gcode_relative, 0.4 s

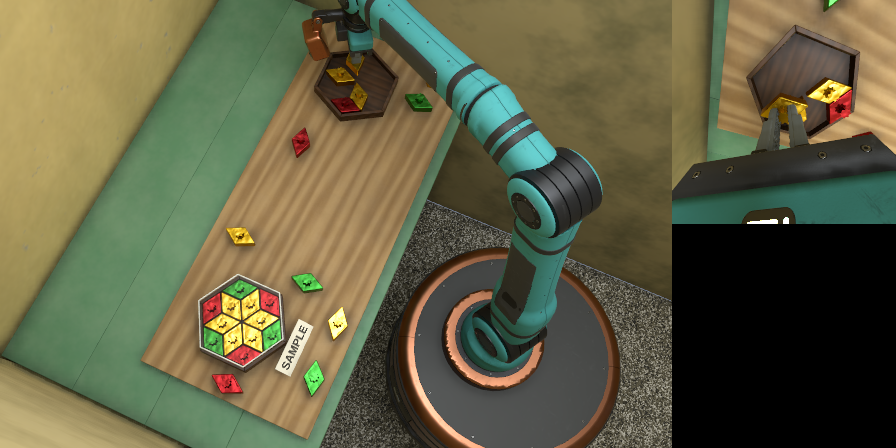R 647 -318 92, 0 1 -100, -60 80 1, 13. Camera 300 489 1403, 14 -31 -94, -89 -46 2

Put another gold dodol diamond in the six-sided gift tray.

G91 G1 X0.3 Y-1.0 Z-6.1 A0.0 B0.0 C0.0 S9.8
